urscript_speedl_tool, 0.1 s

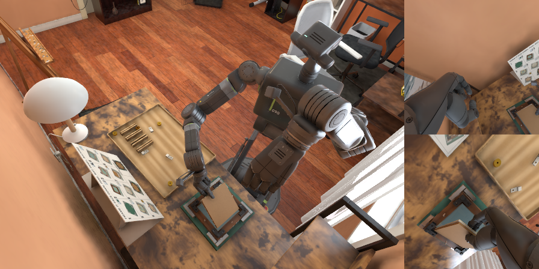R 125 1024 415, 69 52 -51, -37 85 38, 5, tips 15 38 124, 24 57 126, 7 58 124, -10 43 56, -22 42 51. L 174 524 259, 0 100 0, 75 0 66, 6, tips 17 -32 106, 18 -62 108, 6 -43 74, -10 -41 66, -22 -39 59. Base. Camera 1145, 7 81 59, 100 -8 0

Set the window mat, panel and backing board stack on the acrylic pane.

speedl(in_tool([0.015, 0.018, 0.011, 0.07, -0.09, 0.14]), a=5) # right
rq_move(255) # right
set_thumb([0.000, 0.000, 0.000]) # right
set_index([0.000, 0.000, 0.000]) # right
set_middle([0.000, 0.000, 0.000]) # right
set_ring([0.000, 0.000, 0.000]) # right
set_little([0.000, 0.000, 0.000]) # right
speedl(in_tool([0.000, 0.000, 0.000, 0.00, 0.00, 0.00]), a=5) # left
rq_move(240) # left
set_thumb([0.000, 0.000, 0.000]) # left
set_index([0.000, 0.000, 0.000]) # left
set_middle([0.000, 0.000, 0.000]) # left
set_ring([0.000, 0.000, 0.000]) # left
set_little([0.000, 0.000, 0.000]) # left
set_base([0.000, 0.000, 0.00])
